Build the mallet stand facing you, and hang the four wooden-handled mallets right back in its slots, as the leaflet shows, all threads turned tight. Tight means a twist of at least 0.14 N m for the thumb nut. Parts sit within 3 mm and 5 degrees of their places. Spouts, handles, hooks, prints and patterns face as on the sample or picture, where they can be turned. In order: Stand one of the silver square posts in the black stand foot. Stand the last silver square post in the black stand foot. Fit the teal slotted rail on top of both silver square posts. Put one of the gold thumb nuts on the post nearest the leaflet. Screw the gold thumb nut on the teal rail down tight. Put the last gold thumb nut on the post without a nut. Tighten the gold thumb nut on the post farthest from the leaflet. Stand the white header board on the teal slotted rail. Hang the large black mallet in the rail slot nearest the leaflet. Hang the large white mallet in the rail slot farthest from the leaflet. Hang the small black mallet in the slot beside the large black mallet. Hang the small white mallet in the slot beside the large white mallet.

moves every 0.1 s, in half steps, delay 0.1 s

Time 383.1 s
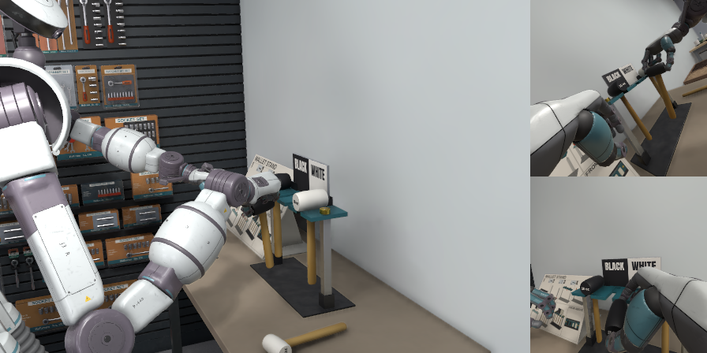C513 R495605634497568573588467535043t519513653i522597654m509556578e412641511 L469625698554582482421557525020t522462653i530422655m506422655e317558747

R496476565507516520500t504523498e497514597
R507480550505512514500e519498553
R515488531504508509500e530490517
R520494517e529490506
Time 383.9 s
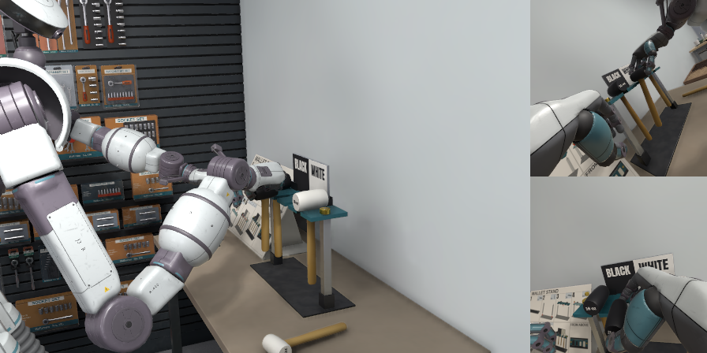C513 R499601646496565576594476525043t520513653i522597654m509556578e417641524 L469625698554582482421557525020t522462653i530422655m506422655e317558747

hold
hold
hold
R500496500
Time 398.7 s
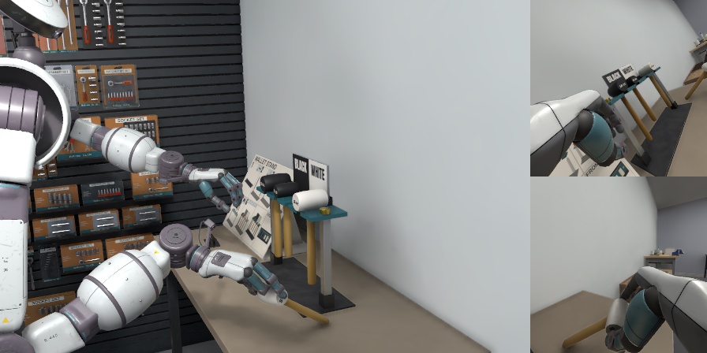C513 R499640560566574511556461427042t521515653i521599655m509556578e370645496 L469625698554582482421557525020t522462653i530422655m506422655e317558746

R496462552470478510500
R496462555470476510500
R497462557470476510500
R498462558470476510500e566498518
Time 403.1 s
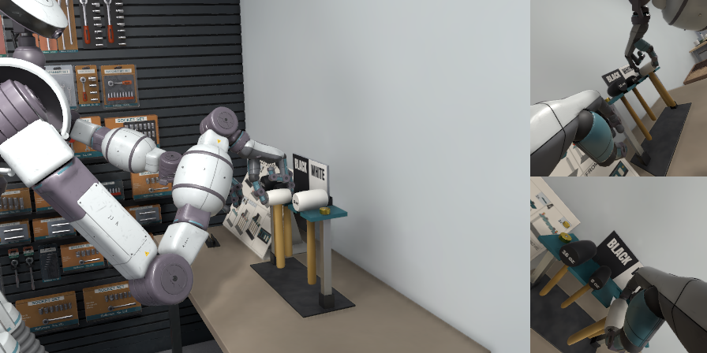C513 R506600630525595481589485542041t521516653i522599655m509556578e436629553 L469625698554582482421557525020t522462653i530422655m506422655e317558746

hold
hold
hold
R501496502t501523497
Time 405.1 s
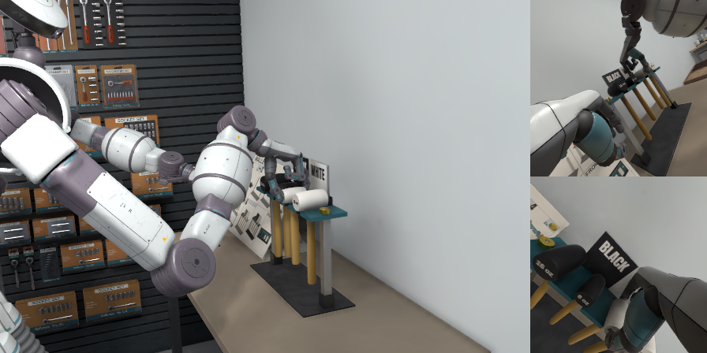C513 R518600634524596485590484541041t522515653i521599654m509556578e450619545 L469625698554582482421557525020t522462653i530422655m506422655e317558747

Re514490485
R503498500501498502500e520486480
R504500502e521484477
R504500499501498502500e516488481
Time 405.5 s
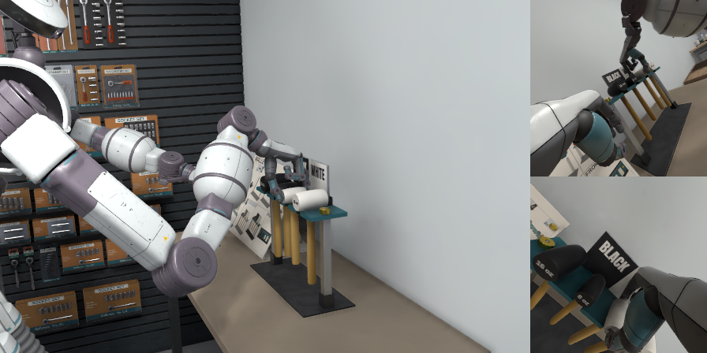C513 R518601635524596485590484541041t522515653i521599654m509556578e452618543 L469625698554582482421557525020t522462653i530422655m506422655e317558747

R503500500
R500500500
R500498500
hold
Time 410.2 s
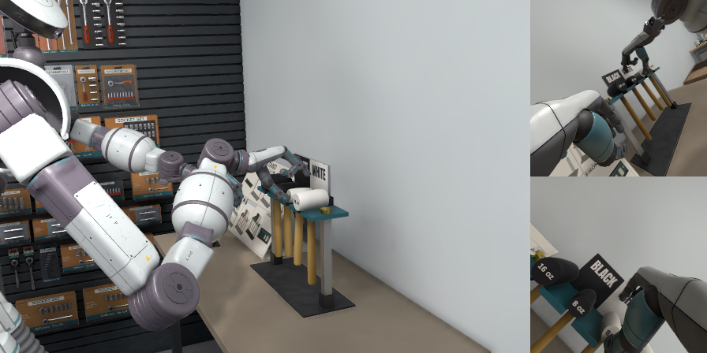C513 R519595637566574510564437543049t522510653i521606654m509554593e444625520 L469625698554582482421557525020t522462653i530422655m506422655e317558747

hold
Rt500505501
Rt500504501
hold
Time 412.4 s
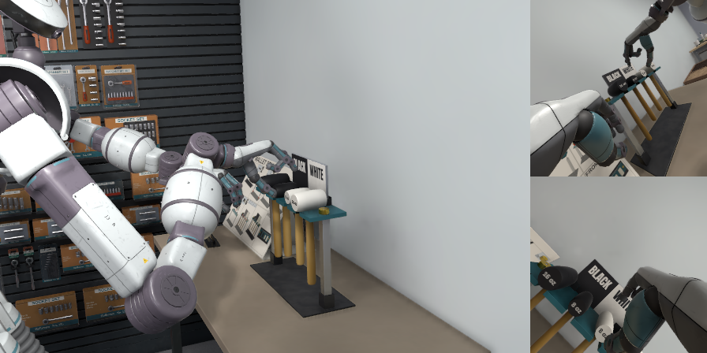C513 R511591632566574510564437543049t522510653i521606654m509554593e442626516 L469625698554582482421557525020t522462653i530422655m506422655e317558746

R527520433
R534524428e490488416
R535520437e494484425
R534516462e499486456
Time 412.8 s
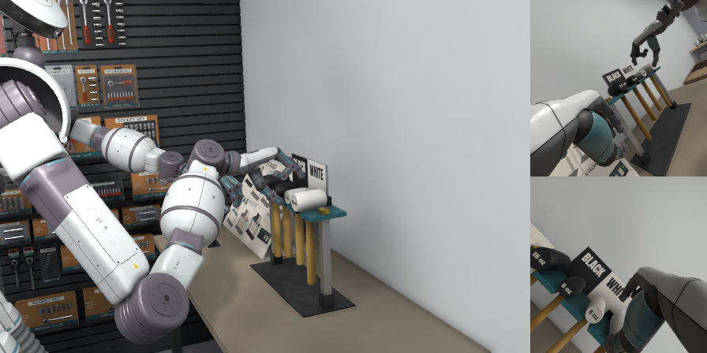C513 R515594621566574510564437543049t522510653i521606654m509554593e440625504 L469625698554582482421557525020t522462653i530422655m506422655e317558746

R532508486e505490484
R525502504
R520500507
R515498506
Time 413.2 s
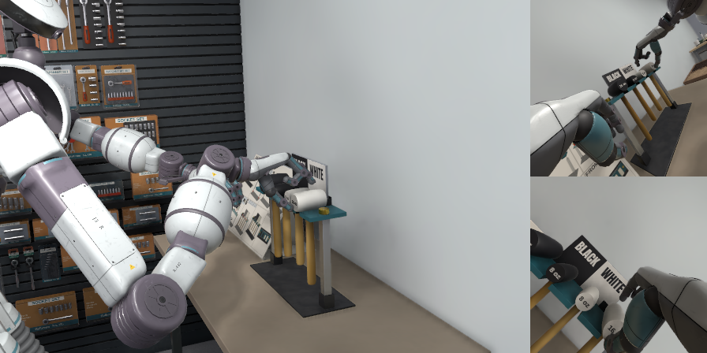C513 R521596616566574510564437543049t522510653i521606654m509554593e441622498 L469625698554582482421557525020t522462653i530422655m506422655e317558747

R512500503
R510500503
R510500503
R510502503
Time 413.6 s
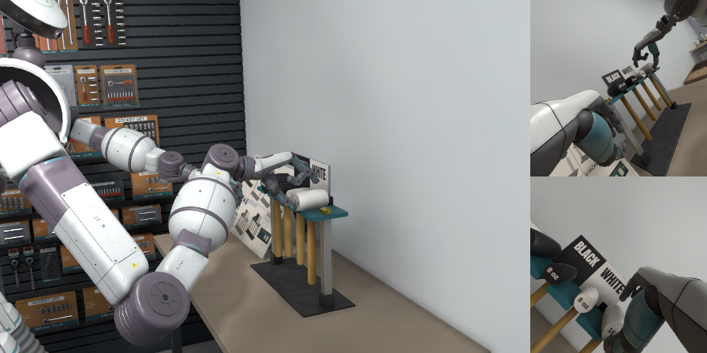C513 R523596617566575510565437543051t522508653i521606654m509554593e442622500 L469625698554582482421557525020t522462653i530422655m506422655e317558747

R508502504t499504500
hold
hold
Rt500505501
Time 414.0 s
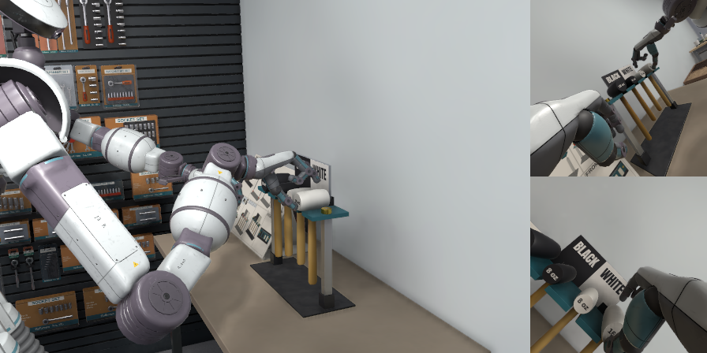C513 R524596618566575510565437543052t521508653i521606654m509554593e442622501 L469625698554582482421557525020t522462653i530422655m506422655e317558747

hold
Rt500506501
Rt501505500
Rt501505500
Rt501505500
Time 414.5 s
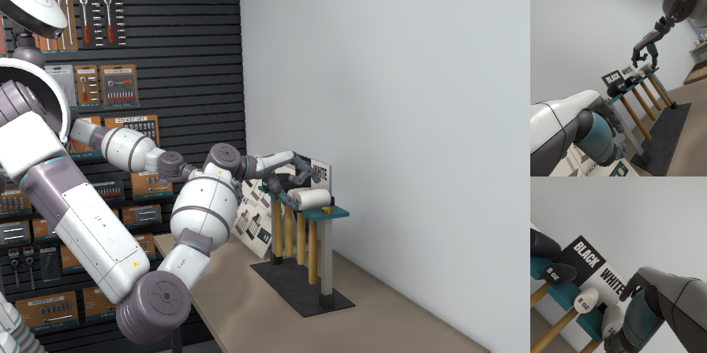C513 R524596618566575510565437543050t521510653i521606654m509554593e442622501 L469625698554582482421557525020t522462653i530422655m506422655e317558747

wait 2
R502502499
Rt501504500
R499502498
R497500500
R496500498
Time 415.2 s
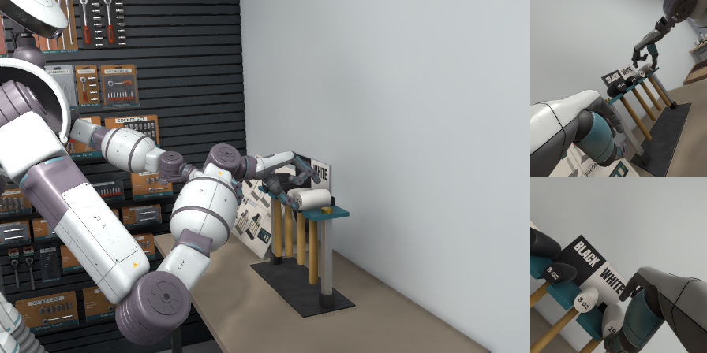C513 R524596617566575510565437543048t521511653i521606654m509554593e442622500 L469625698554582482421557525020t522462653i530422655m506422655e317558747

R496500498
R496500498
R494500499t500502500
R494500499
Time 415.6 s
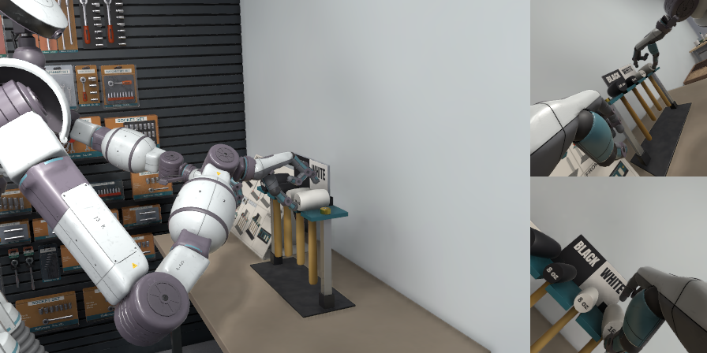C513 R523596617566574510564437543048t522511653i521606654m509554593e441622500 L469625698554582482421557525020t522462653i530422655m506422655e317558747

R489502496
R481500494
R471500501t500499500
R463500520t499498500e493510518
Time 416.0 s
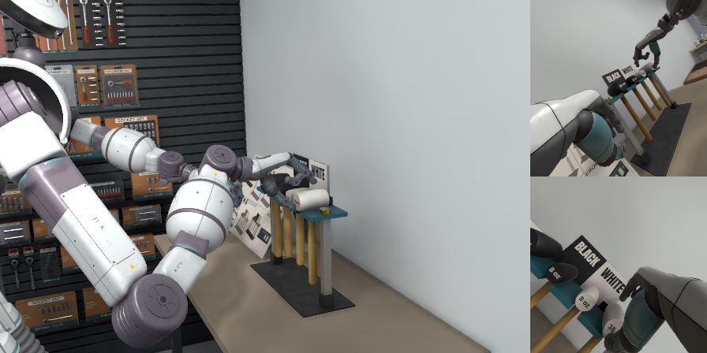C513 R521596616566574510564437543047t522513653i521606654m509554593e440623499 L469625698554582482421557525020t522462653i530422655m506422655e317558747

R460502547e498516544
R462500570e500518570
R464500586t500499500e501522589
R463498592e502518593
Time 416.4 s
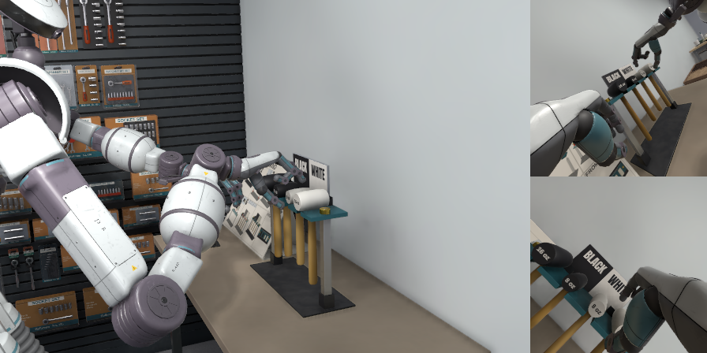C513 R513596626566574510564437543049t521511653i521606654m509554593e439627511 L469625698554582482421557525020t522462653i530422655m506422655e317558746

R462500590499500498500e498516591
R463498587e497512590
R471498581e497508580
R484502569e499504566
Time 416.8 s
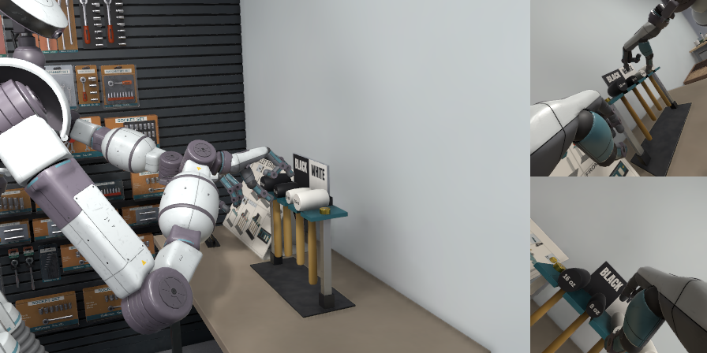C513 R506596644567574510564436543049t521511653i521606654m509554593e439629529 L469625698554582482421557525020t522462653i530422655m506422655e317558747

R502498550e503496545
R518498531e509492526
R526500515e511492512
R526502508e511494504
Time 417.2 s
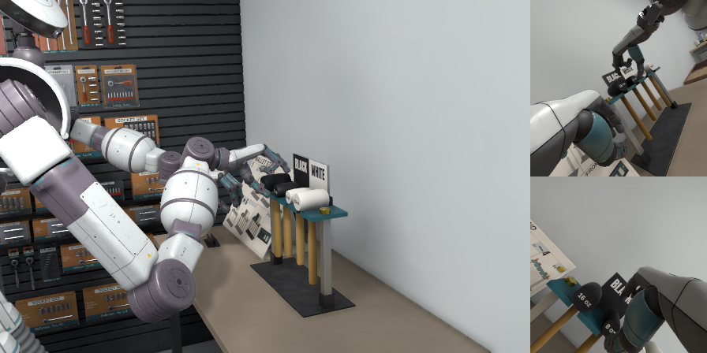C513 R507596653567574510564437544049t521511653i521606654m509554593e440628536 L469625698554582482421557525020t522462653i530422655m506422655e317558746

R520500507
R515498506502500499500
R508500504
R507500502
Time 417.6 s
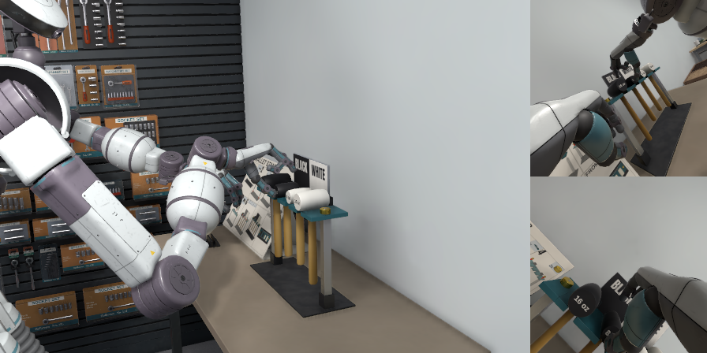C513 R511596655567574510564436543050t521510653i521606654m509554593e441627537 L469625698554582482421557525020t522462653i530422655m506422655e317558746

hold
Rt501502500
hold
Rt501503500
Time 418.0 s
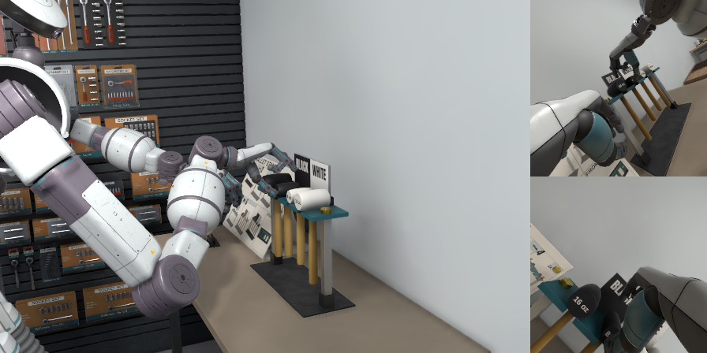C513 R511595655567574510564436543051t521509653i521606654m509554593e442627538 L469625698554582482421557525020t522462653i530422655m506422655e317558746

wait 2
R504502502t501503500
R507502502
hold
Rt501503500
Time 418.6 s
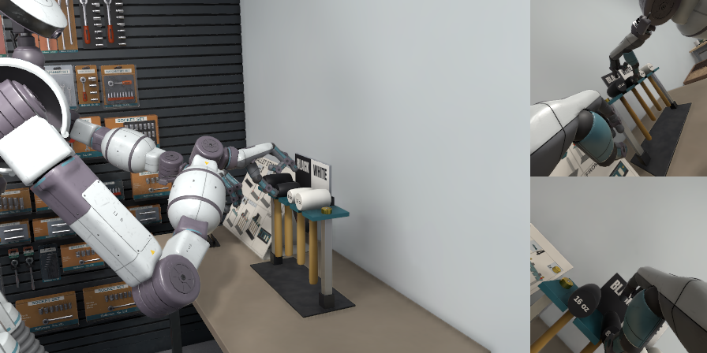C513 R512595655567574510564436543050t521509653i521606654m509554593e442627538 L469625698554582482421557525020t522462653i530422655m506422655e317558746

hold
Rt501504500
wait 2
R504502502
R507502502
hold
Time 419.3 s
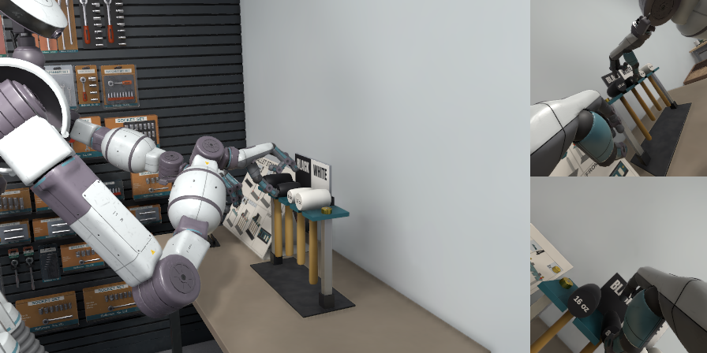C513 R512596655567574510564436543050t521510653i521606654m509554593e442627538 L469625698554582482421557525020t522462653i530422655m506422655e317558746

hold
hold
Rt501504501
hold
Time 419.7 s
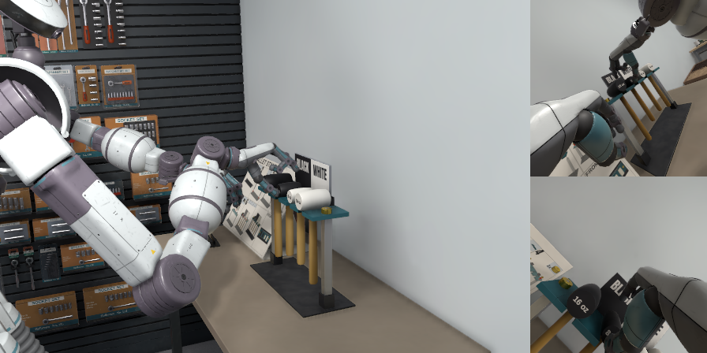C513 R512596655567574510564436543049t521510653i521606654m509554593e442627538 L469625698554582482421557525020t522462653i530422655m506422655e317558746

hold
hold
hold
Rt501502500
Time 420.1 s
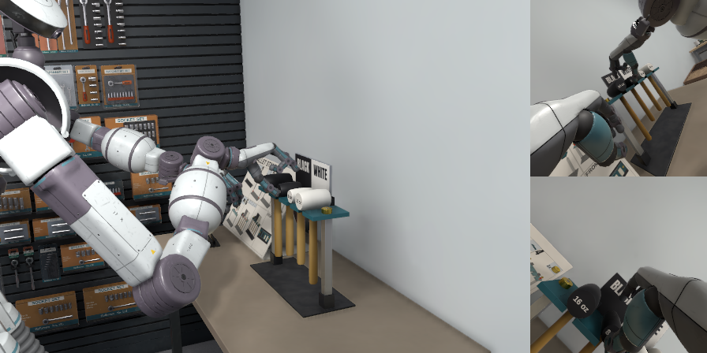C513 R512596655567574510564436543048t522511654i521606654m509554593e442627538 L469625698554582482421557525020t522462653i530422655m506422655e317558746

hold
hold
hold
hold
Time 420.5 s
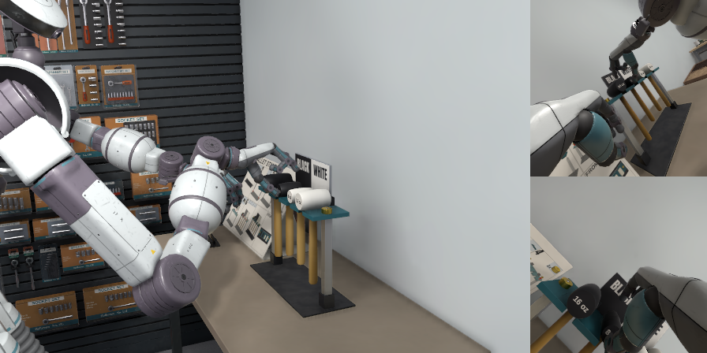C513 R512596655567574510564436543049t522511654i521606654m509554593e442627538 L469625698554582482421557525020t522462653i530422655m506422655e317558746

Rt501502499
R500502500
R497502500
Rt500502500
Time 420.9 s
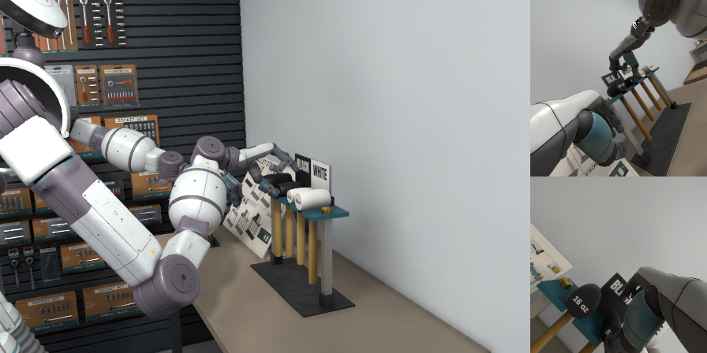C513 R512596655567574510564436543049t522511653i521606654m509554593e442627538 L469625698554582482421557525020t522462653i530422655m506422655e317558746

R494500499
R490500497
R481500494
R471500491
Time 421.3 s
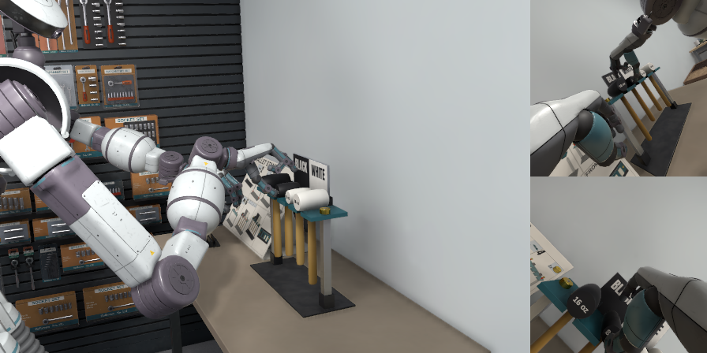C513 R510596655567574510564436543048t522512653i521606654m509554593e441628537 L469625698554582482421557525020t522462653i530422655m506422655e317558746

R459500495t500499500e488510497
R453500507e487508510
R455500536e487506537
R459500563500500503500e486502562
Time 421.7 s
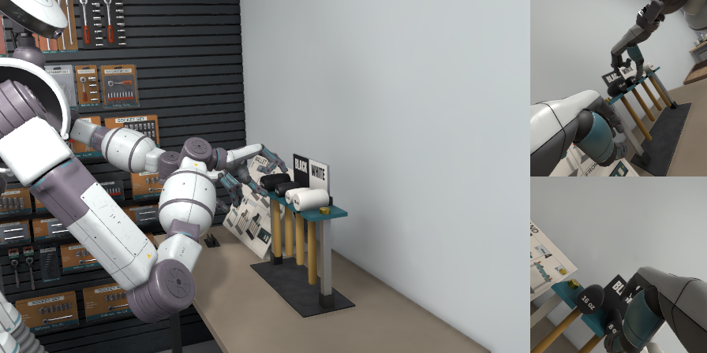C513 R502596656567573511563436543048t522511653i521606654m509554593e438630539 L469625698554582482421557525020t522462653i530422655m506422655e317558746

R467502577e490498574
R479498573
R498500554
R512498533
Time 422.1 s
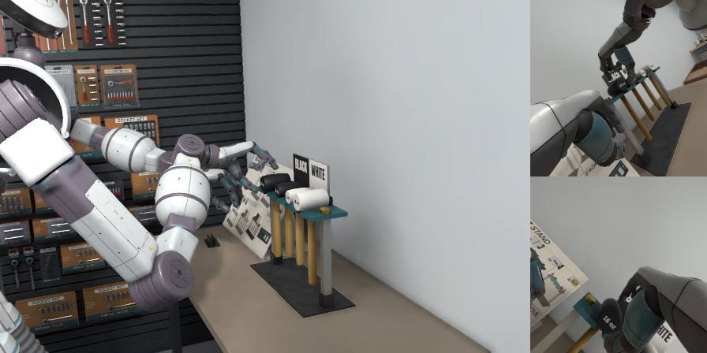C513 R497596670566574510564437543048t522511653i521606654m509554593e437629553 L469625698554582482421557524020t522462653i530422655m506422655e317558747

R519500516
R519500509
R516500505
R512500506
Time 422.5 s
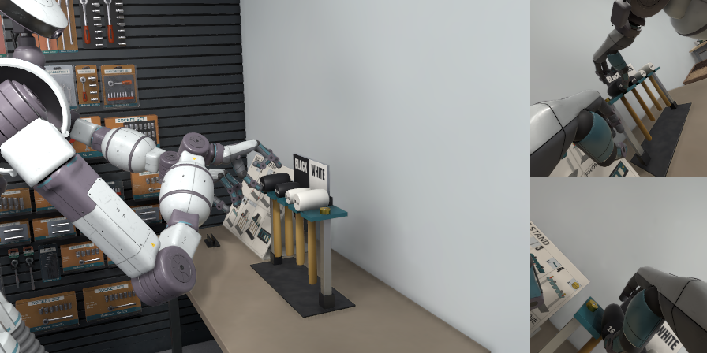C513 R500596673566574510564437543049t522511653i521606654m509554593e437628555 L469625698554582482421557525020t522462653i530422655m506422655e317558746

R511500504t499500500
R510502503
R510502503
Rt500502501
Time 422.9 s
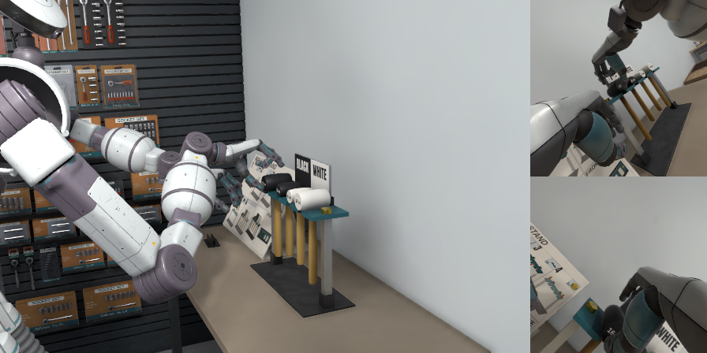C513 R502596673566575510565437543051t521509653i521606654m509554593e438627556 L468625698554582482421557525020t522462653i530422655m506422655e317558746

R506502501
hold
hold
Rt500503500
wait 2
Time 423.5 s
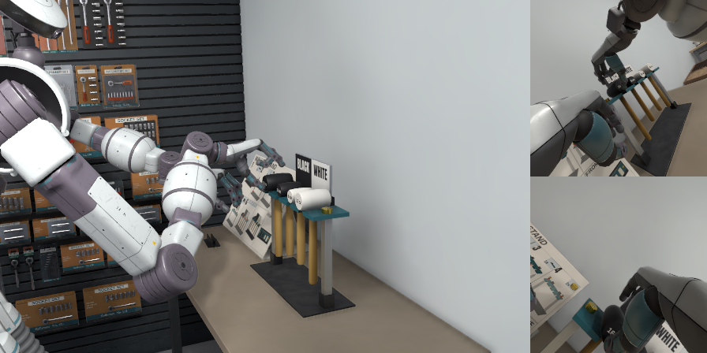C513 R502595674566575510565437543050t521509653i521606654m509554593e438627556 L469625698554582482421557525020t522462653i530422655m506422655e317558747

R506504501t500503500
Rt501503500
R506504501
Rt501504500
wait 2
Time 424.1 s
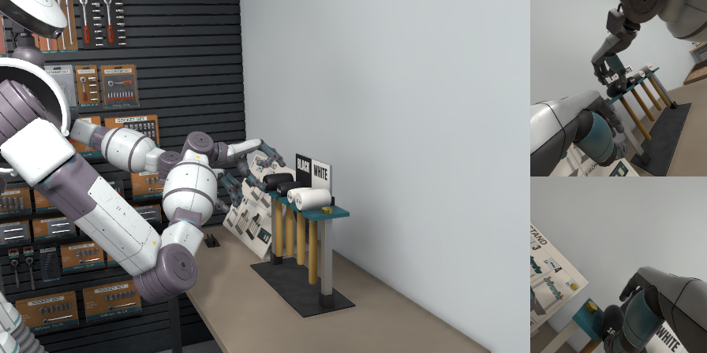C513 R503595674566575510565437543050t521510653i521606654m509554593e438627556 L469625698554582482421557525020t522462653i530422655m506422655e317558747

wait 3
R500502500
R499502498
R497504500t500504500
R496502498
R496502498e504500492
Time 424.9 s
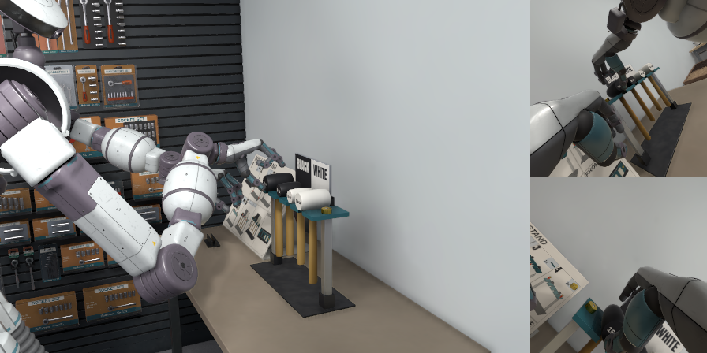C513 R502596674566575510565437543049t521511653i521606654m509554593e438627556 L469625698554582482421557525020t522462653i530422655m506422655e317558747

R496500498
R496500498
R496500498t500502500
R489502496
